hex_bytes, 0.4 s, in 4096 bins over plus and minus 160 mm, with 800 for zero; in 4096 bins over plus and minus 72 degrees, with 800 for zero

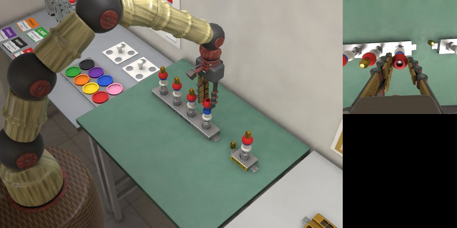R 105 1036 1049, 0 100 0, 64 0 -77, 35. Base. Camera 1203, -2 73 69, 100 3 0

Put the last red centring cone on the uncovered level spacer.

7FB7FF9277FE7FC800A5C800800800
